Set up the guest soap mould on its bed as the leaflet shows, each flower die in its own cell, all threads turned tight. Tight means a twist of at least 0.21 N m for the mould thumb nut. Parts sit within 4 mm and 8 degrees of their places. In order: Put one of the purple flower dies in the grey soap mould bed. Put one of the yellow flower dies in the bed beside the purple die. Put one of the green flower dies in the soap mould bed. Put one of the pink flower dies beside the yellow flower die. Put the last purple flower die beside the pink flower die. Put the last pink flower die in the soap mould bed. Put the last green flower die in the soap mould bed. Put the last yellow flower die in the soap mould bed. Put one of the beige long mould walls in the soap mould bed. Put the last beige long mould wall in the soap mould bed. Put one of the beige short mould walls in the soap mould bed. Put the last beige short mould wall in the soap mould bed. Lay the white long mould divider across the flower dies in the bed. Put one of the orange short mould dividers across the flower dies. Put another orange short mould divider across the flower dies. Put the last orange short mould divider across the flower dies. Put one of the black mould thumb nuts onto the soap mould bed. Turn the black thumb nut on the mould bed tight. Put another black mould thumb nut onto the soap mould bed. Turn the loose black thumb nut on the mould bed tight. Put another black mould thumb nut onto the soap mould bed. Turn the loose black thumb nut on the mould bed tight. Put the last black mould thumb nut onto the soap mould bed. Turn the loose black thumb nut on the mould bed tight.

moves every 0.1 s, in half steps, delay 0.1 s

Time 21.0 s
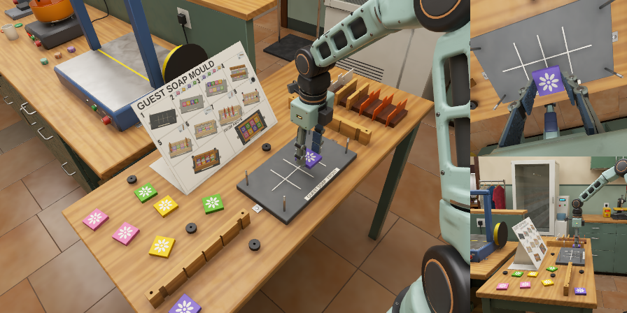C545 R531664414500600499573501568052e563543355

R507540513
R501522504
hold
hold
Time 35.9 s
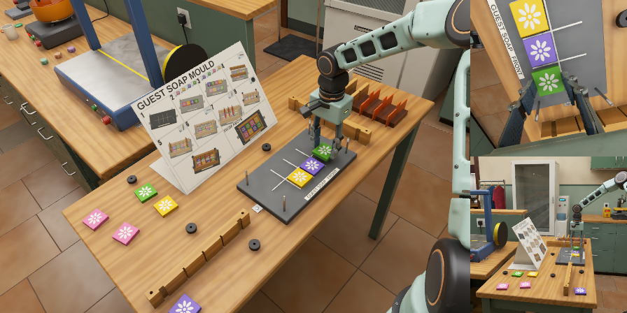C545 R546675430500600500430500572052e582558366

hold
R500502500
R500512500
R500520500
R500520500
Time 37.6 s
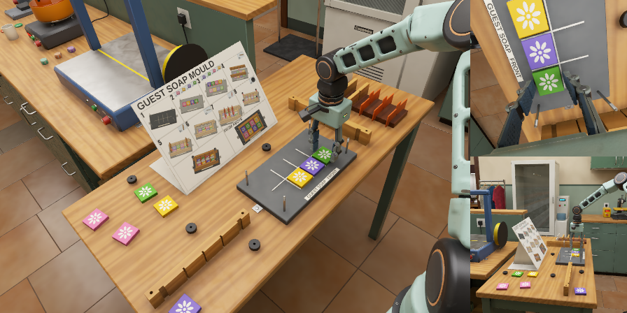C545 R546678430500600500430500572058e582560367

R448456466e478468480
R426460454
R416468449
R412472444
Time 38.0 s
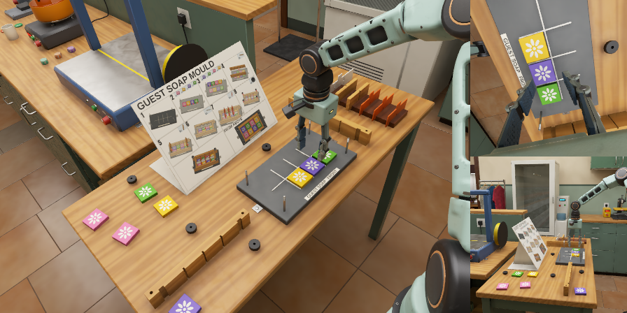C545 R532668422500600501430500572058e578553363

R412472444
R421476451
R435480459
R451486469
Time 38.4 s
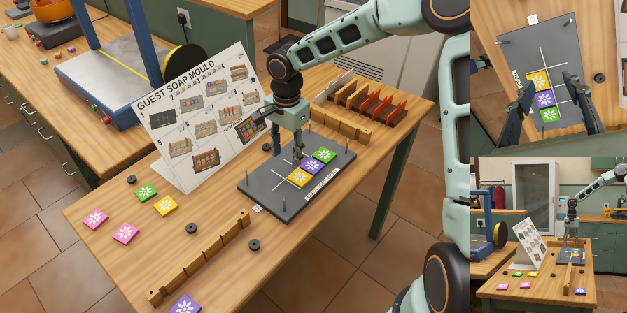C545 R514662411500600501430500572058e568547359

R469492479
R486496490
R495498498
hold
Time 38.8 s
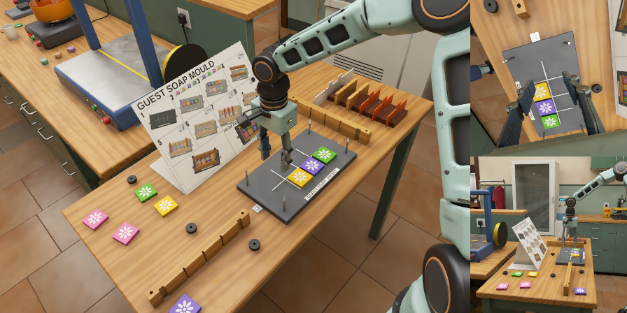C545 R508660407500600500430500572058e564546358

hold
B501500500
B509499504
B523497511
B538495518
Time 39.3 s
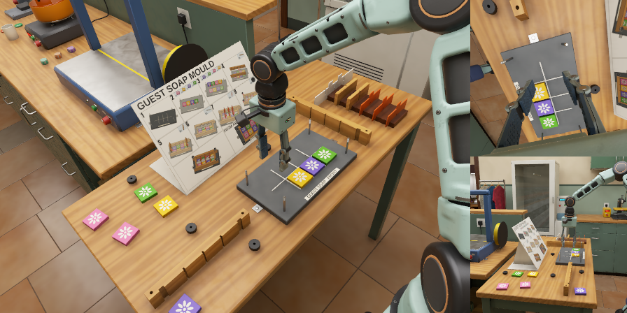C545 R506660409500600501430499571058e563546359

B549495522
B552495524
B548495523
B540495519
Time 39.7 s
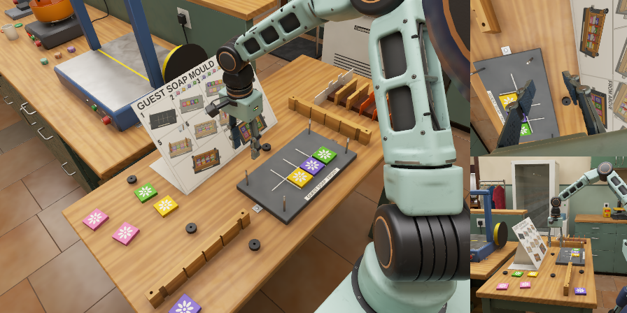C545 R489660421500600500426500567058e548546375

B527496512
B511499505
hold
hold
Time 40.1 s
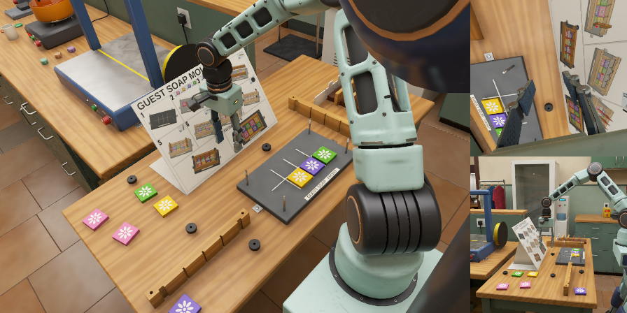C545 R476661428500600500423500564058e537546385

hold
hold
hold
R485502482500498500516
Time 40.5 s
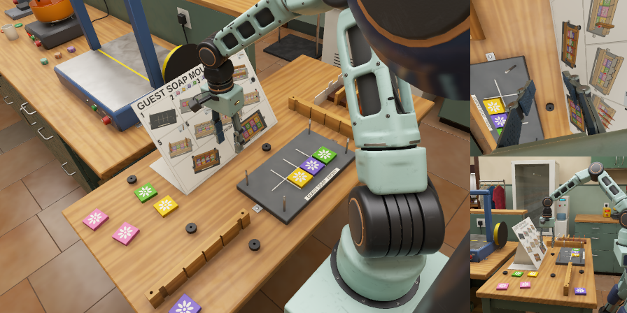C545 R477660428500600500423500564058e538546384

R468506463
R446510438500496500500
R430512423500494500500
R417514415500494500500
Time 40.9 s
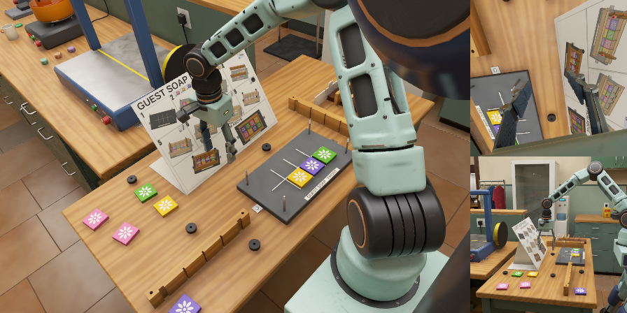C545 R468662418500600500421500562074e533545383

R407514410500494500500
R405514412500494500500
R400516414500494500500
R399516423500494500500e426532494
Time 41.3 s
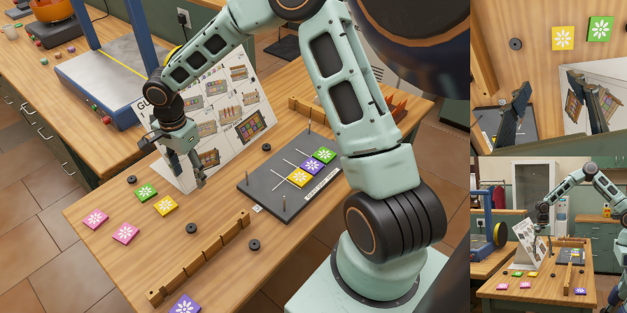C545 R447665399501600501419500558074e519547380

R396514427498492501500
R392516430499494503500
R393516436501494502500
R397518443500494500500
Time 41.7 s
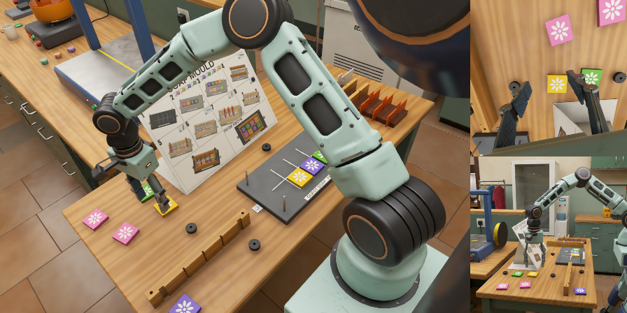C545 R423669384501600500416501554074e501555378

R409520452501494502500
R437524467501496502500
R466526482
R485518495
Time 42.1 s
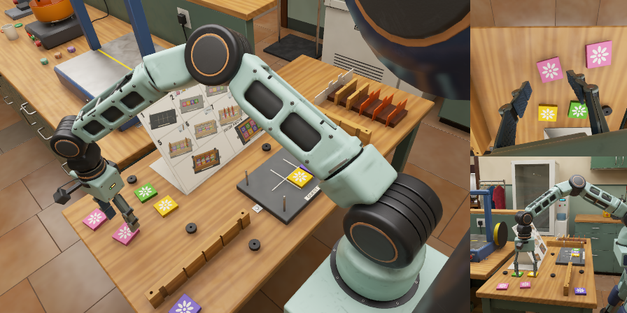C545 R406673375501600500414501551074e485566373

hold
hold
hold
R500518500
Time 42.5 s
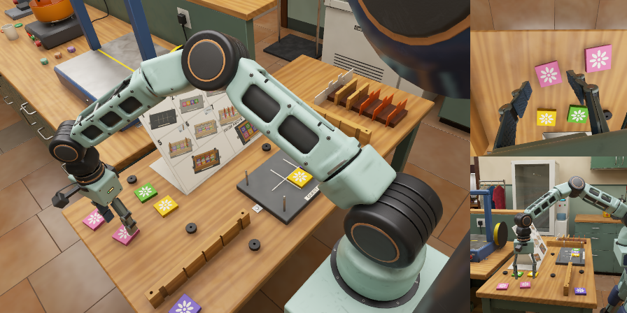C545 R404675374501600500414500551074e483568372

R499534498500498500500
R499540498
R499534498
R499522498
